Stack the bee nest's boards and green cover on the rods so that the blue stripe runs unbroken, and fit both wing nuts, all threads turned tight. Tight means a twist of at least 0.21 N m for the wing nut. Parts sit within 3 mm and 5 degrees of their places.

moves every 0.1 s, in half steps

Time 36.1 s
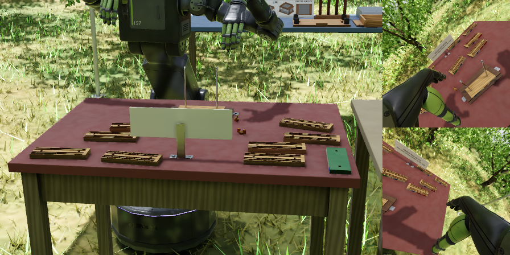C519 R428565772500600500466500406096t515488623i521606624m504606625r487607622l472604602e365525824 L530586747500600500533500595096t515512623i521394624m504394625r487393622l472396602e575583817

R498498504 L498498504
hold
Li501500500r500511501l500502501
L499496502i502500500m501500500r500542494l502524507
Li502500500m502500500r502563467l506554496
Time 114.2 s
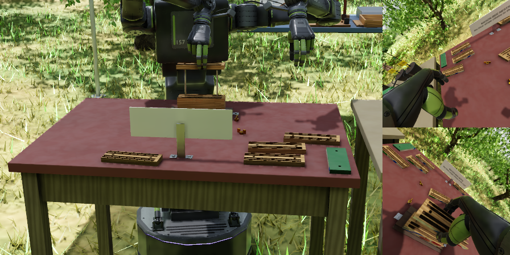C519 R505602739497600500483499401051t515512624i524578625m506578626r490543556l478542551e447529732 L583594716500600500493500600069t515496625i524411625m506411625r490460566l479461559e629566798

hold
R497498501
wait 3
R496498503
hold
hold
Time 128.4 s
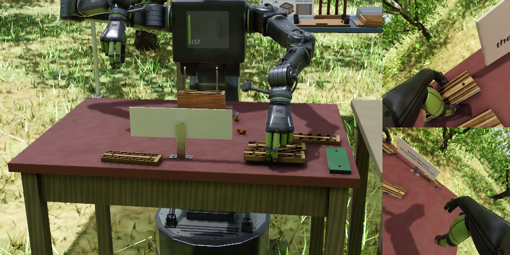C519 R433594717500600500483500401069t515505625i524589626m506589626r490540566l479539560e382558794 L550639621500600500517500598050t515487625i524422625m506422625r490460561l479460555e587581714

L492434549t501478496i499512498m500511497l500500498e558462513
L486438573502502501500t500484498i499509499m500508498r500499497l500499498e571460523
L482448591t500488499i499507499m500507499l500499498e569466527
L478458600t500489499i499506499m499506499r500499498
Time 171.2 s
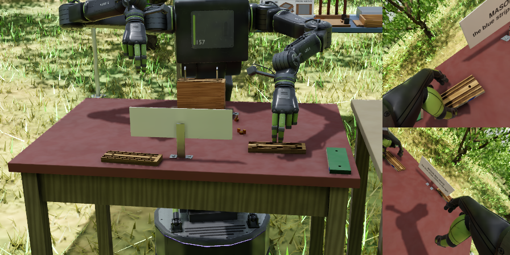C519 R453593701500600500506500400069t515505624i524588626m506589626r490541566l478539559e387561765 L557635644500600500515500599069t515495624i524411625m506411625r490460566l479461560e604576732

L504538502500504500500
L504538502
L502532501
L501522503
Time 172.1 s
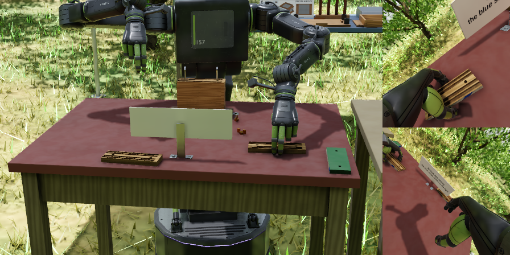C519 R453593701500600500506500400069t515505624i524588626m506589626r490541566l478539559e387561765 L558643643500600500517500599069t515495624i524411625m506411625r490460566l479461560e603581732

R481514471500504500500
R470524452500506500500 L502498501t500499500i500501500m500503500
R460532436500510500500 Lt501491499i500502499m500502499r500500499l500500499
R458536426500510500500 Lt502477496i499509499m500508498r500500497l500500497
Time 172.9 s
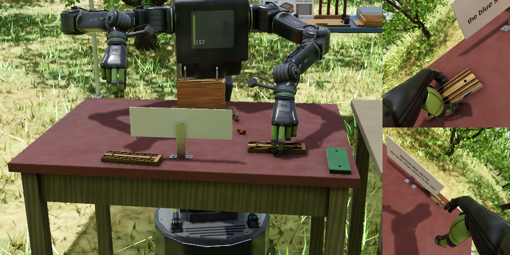C519 R437608673500600500493500400069t515505624i524588626m506589626r490541566l478539559e391565757 L558643643500600500517500599050t515485624i524420625m506420625r490460562l479460556e603581732

R483542412500512500500 Lt502468492i498518497m500518496r500500497l500500498
R490538411497512501500 Lt502472494i499515498m500514497r500500497l500500498
R499540411497512501500 Lt501477496i499512499m500511498l500500498
R510540411497512501500 Lt501481497i500510499m500509498r500499498l500499498
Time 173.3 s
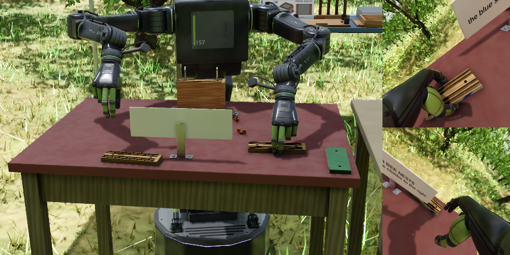C519 R434618653500600501484501401069t515505624i524588626m506589626r490541566l478539559e400567744 L558643643500600500517500599050t515486624i523420626m506420625r490460559l479460553e603581732

R517540410497512501500 L501494503t500484498i500509499m500508498l500499498
R520542418498510499500e573518433 L501478503t500486498i500508499m500507498r500499499
R518542431498508499500e571516446 L499456506t501483497i499509499m500509498r500499499l500499499
R513536455497506501500 L486438524t502478496i499510499m499511498e514462503
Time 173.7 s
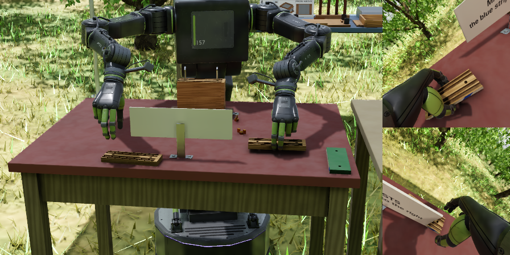C519 R437628635500600501476501403069t515505624i524588626m506589626r490541566l478539559e415570730 L558639644500600500517500599051t514487624i524421626m507420625r490459557l478459552e604579732

R508530479 L471430546t502473495i498513498m499513497r499499499
R503514495 L458434568t503471494i498514498m499514497r499499499
L447446581502502501500r499498499
R504498502 L443454586
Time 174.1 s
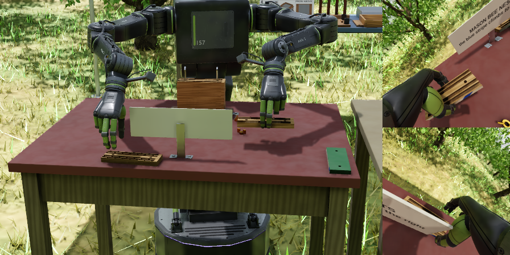C519 R437633632500600500475500403069t515505624i524588626m506589626r490541566l478539559e418573728 L549626657500600499517501599050t515486624i523421625m506421625r490458556l478458551e610571735

L443460586503500499500t502472494
L441460589e495474497
L441460589t501474495i500513498m500513497e491472496
L442460587e486474493
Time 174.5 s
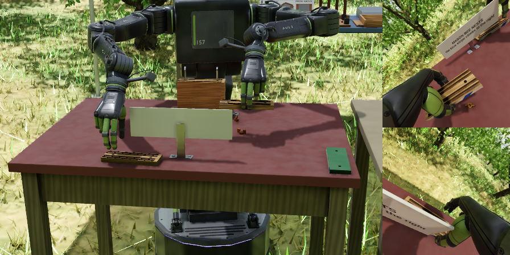C519 R438633632500600500475500403069t515505624i524588626m506589626r490541566l478539559e419573728 L536617676500600499516501599050t515486624i523421625m506421625r490457556l478458551e611565735

L442460587503502499500t501476495i499512498m500512497e478474489
L442460587m500511497e473476487
L442460587t502478496i499511498e463472484
L442460587e457468483
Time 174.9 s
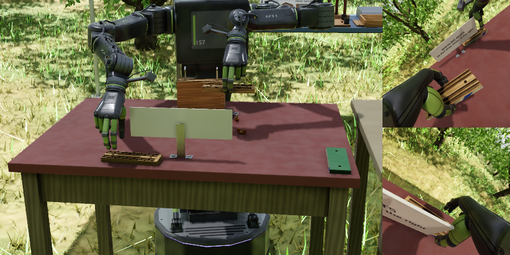C519 R437633632500600500475500403069t515505624i524588626m506589626r490541566l478539559e419573728 L523609695500600500517500599051t515486624i523421625m506421625r490457556l478458551e605559732

L444460588e446468483
L444460586t501477496i499511499e439466484
L444460586501500498500
L446462583
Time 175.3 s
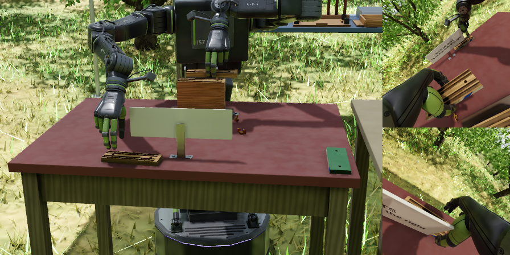C519 R437633632500600500475500403069t515505624i524588626m506589626r490541566l478539559e419573728 L510600714500600499517500599051t515486624i524421625m506421625r490457556l478458551e592551729

L450464576
L462472559
L476480540
L489490522
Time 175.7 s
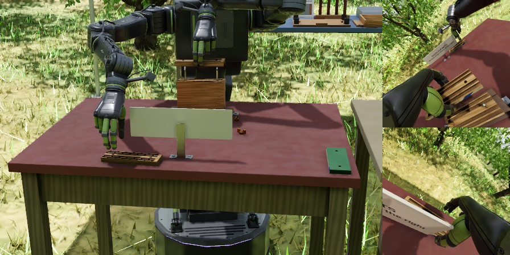C519 R437633632500600500475500403069t515505624i524588626m506589626r490541566l478539559e419573728 L501594727500600500517500599051t515486624i524421625m506421625r490457556l478458551e580546728

hold
hold
hold
L505498518
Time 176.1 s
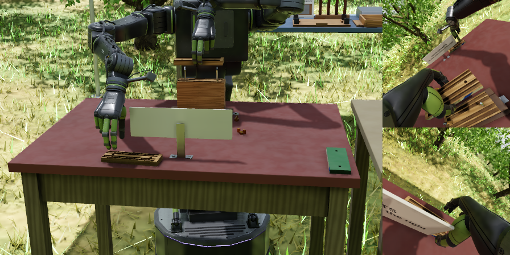C519 R438633632500600500475500403069t515505624i524588626m506589626r490541566l478539559e419573728 L501594727500600500517500599051t515486624i524421625m506421625r490457556l478458551e579545728

L507500535501502503500e501492503
L511502546500502504500e503478508
L514504549e501468512
L510510538501500503500e496482507
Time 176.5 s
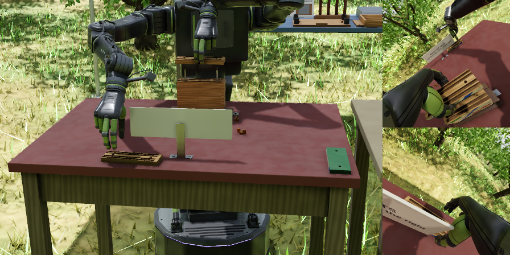C519 R437633632500600500475500403069t515505624i524588626m506589626r490541566l478539559e419573728 L503595736498600500518501598051t515486624i524421625m506421625r490457556l478458551e579541729

L506516525
L504518511
L503518504
L502514501
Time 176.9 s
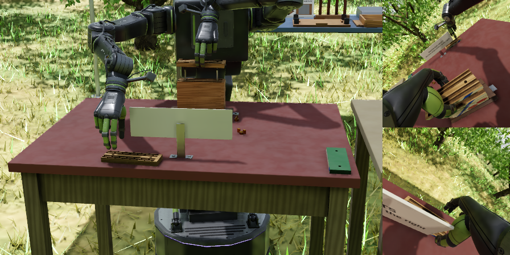C519 R437633632500600500475500403069t515505624i524588626m506589626r490541566l478539559e419573728 L503599739497600501518500598051t515486624i524421625m506421625r490457556l478458551e578542729

L501510503
L503506504
hold
hold
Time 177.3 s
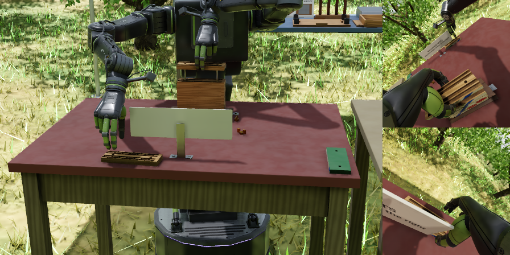C519 R437633632500600500475500403069t515505624i524588626m506589626r490541566l478539559e419573728 L503601739497600501518500598051t515486624i524421625m506421625r490457556l478458551e578543729

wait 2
L502502501
L502508501
L503514504
L503510504t502476496
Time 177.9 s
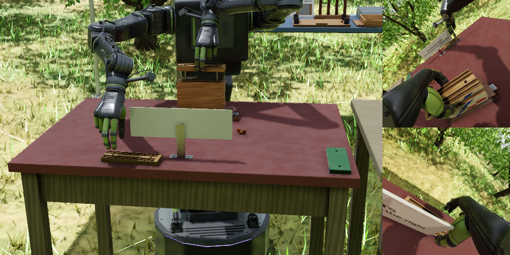C519 R437633632500600500475500403069t515505624i524588626m506589626r490541566l478539559e419573728 L503603739497600501518500598051t515486624i524421625m506421625r490457556l478458551e578544728

hold
Lt502475495i499512498m499512497
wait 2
L503494504t502474495i499513498
L503488504
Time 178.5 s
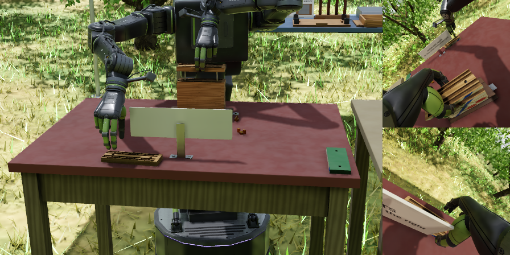C519 R437633632500600500475500403069t515505624i524588626m506589626r490541566l478539559e419573728 L503602739497600501518500598050t515486624i524421625m506421625r490457556l478458551e578544728

L504488502
L504494502
L504504502
L503512504
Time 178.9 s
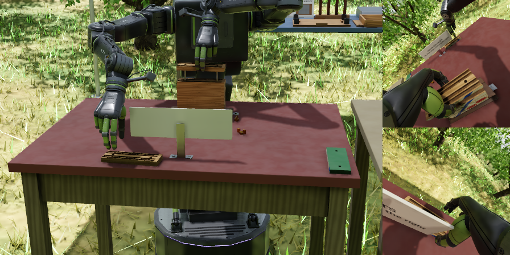C519 R437633632500600500475500403069t515505624i524588626m506589626r490541566l478539559e419573728 L503603739497600501518500598050t516486624i524421625m506421625r490457556l478458551e578544728

L503510504
hold
hold
L502496501500502500500
L502488501500504500500
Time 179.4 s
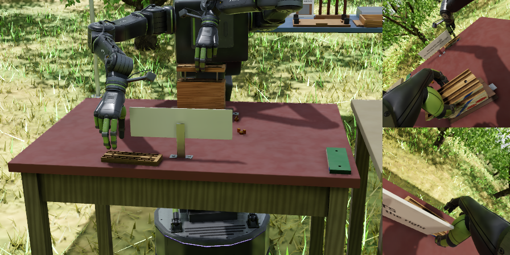C519 R437633632500600500475500403069t515505624i524588626m506589626r490541566l478539559e419573728 L503603739497600500519500598050t516486624i524421625m506421625r490457556l478458551e578544728

L502488501
L504494502t500474495
L503504504
L503512504
